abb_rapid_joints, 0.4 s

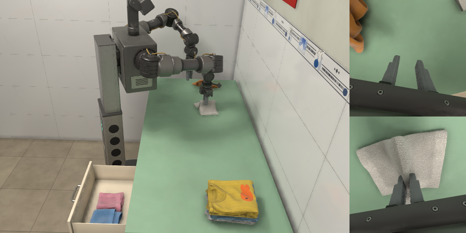R joints 86 0 -111 78 -69 0 -9, 520 -24 831, 0 0 -100, -4 -100 0, 9. L joints 102 29 -122 107 -62 3 -70, 501 230 907, 0 0 -100, -82 -57 0, 32. Torso joints 758. Base. Camera -310 -1638 1838, 30 79 -53, 94 -34 3
T_ROB_R: MoveAbsJ [85.5,-0.2,-111.0,77.5,-68.6,-0.1,-9.3], vmax, fine, tool0;
T_ROB_R: g_MoveTo 9.4;
T_ROB_L: MoveAbsJ [102.0,28.8,-121.6,106.7,-62.4,3.0,-69.7], vmax, fine, tool0;
T_ROB_L: g_MoveTo 31.8;
Set_torso [757.6];
Set_base [0.0,0.0,0.0];

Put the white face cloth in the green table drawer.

T_ROB_R: MoveAbsJ [92.4,1.3,-110.7,83.9,-69.7,4.4,-5.9], vmax, fine, tool0;
T_ROB_R: g_MoveTo 5.5;
T_ROB_L: MoveAbsJ [102.2,28.8,-121.7,106.9,-62.4,3.0,-69.5], vmax, fine, tool0;
Set_torso [756.7];
Set_base [0.1,0.0,0.0];
